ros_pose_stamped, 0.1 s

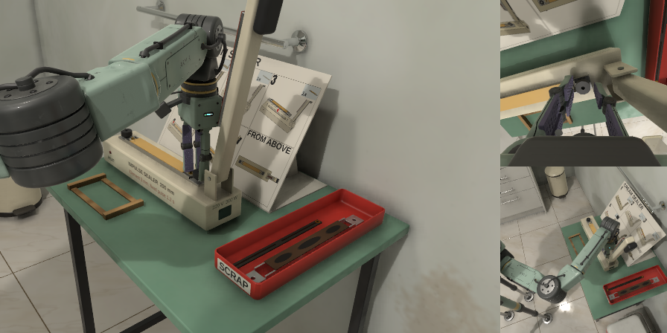R 676 -323 99, 0 0 -100, -62 -78 0, 35. Base. Camera 11 -690 477, 83 33 -44, 39 -92 5
pose: {position: {x: 0.6759, y: -0.3231, z: 0.0993}, orientation: {x: 0.944, y: -0.329, z: 0.001, w: 0.000}}
gripper: {position: 0.0355}
base: {forward: 0.0000, left: 0.0000, turn_left: 0.000}

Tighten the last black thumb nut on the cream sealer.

pose: {position: {x: 0.6760, y: -0.3235, z: 0.0991}, orientation: {x: 0.995, y: -0.096, z: 0.001, w: 0.000}}
base: {forward: -0.0001, left: 0.0000, turn_left: 0.000}
